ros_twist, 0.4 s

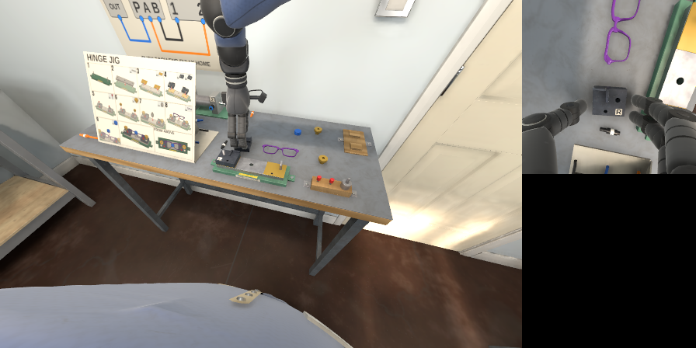R 584 287 48, 1 0 -100, -96 -26 -1, 71, tips 0 -48 176, 15 46 178, -15 46 178. Base. Camera 128 29 426, 61 25 -75, 38 -93 0

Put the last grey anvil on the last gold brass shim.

twist: {linear: {x: 0.000, y: 0.001, z: -0.045}, angular: {x: 0.00, y: 0.00, z: 0.00}}
gripper: {position: 0.072}
thumb: {thumb_x: 0.000, thumb_y: 0.000, thumb_z: 0.000}
index: {index_x: 0.000, index_y: 0.000, index_z: 0.000}
middle: {middle_x: 0.000, middle_y: 0.000, middle_z: 0.000}
cmd_vel: {linear: {x: 0.000, y: 0.000}, angular: {z: 0.000}}
